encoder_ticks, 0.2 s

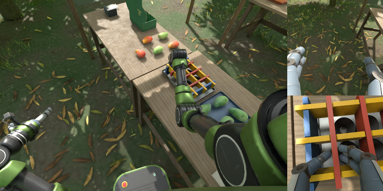R joints 15 30 72 0 -59 141, 708 -447 83, 6 -44 -90, -97 -24 6, 15, tips 0 -17 144, 12 16 147, -12 16 146. L joints 41 -10 141 56 -91 69, 471 384 244, 77 28 -57, 34 -94 0, 126, tips 0 75 145, 12 -74 147, -12 -74 147. Torso joints 665. Base. Head -16 57. Camera 102 -19 808, 53 -15 -84, -27 -96 0
2218,2392,2870,2044,1381,3654,15,0,-17,144,12,16,147,-12,16,146,2515,1929,3647,2680,1016,2838,126,0,75,145,12,-74,147,-12,-74,147,665,0,0,2048,1870,2694

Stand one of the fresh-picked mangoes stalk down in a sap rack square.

2224,2397,2906,2064,1333,3641,55,0,-39,145,12,38,147,-12,38,146,2515,1928,3648,2680,1016,2838,126,0,75,145,12,-74,147,-12,-74,147,665,0,0,2048,1870,2694
